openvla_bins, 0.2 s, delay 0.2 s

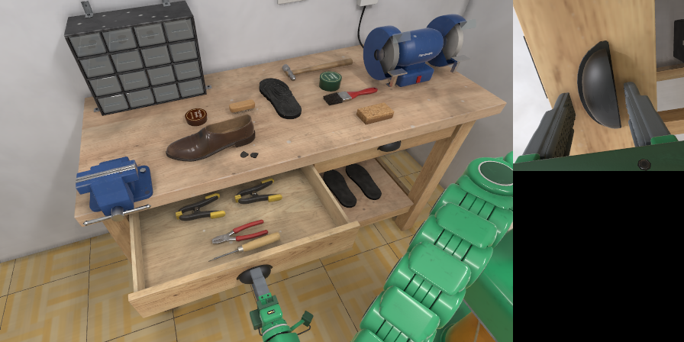R 0 285 815, -32 -68 66, 3 69 73, 52. Camera 1557, -3 -69 -72

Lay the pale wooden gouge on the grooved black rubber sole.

133 129 116 113 129 124 142
